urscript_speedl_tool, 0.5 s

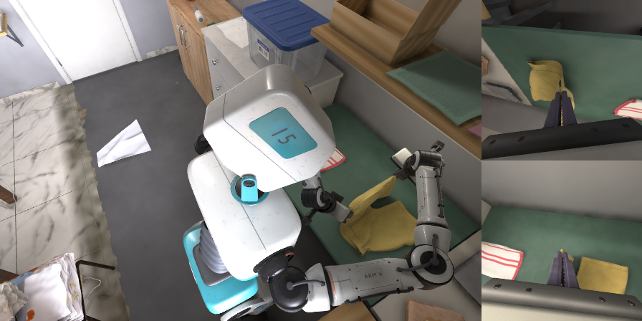R 561 858 538, 22 89 40, 55 23 -80, 3. L 359 913 408, 65 75 13, -53 33 78, 4. Base. Camera 1452, -3 81 58, 100 4 0

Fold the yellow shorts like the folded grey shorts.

speedl(in_tool([0.002, 0.117, -0.028, 0.12, -0.04, 0.02]), a=5) # right
rq_move(254) # right
speedl(in_tool([0.021, -0.070, 0.015, 0.05, 0.04, 0.69]), a=5) # left
rq_move(243) # left
set_base([0.000, 0.000, 0.000])
